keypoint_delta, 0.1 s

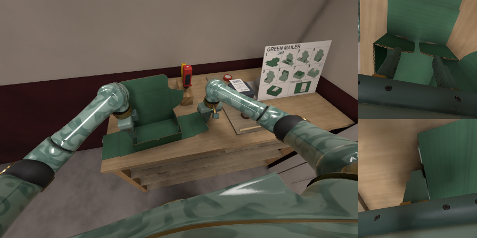R 150 554 417, 0 100 0, -95 0 -30, 0. L -211 489 307, -1 100 1, -28 -1 96, 57. Base. Head -15 53. Camera 572, 0 80 60, 100 0 0

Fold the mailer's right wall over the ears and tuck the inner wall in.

R489481497515501506486501497 L499507500499500502501499493 B500500500 E500500
